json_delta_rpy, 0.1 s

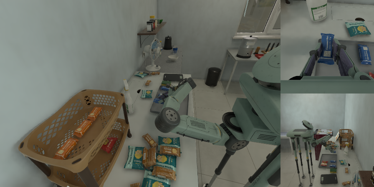R 622 -275 1013, 74 -6 -67, -4 -100 5, 31. Base. Camera 529 524 1627, 25 -79 -56, -96 -26 -7

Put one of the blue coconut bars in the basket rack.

{"arm": {"position": {"x": 0.3, "y": -0.5, "z": 6.4}, "rotation": {"roll": 0.0, "pitch": 0.0, "yaw": -1.0}, "grip": 0.25}}
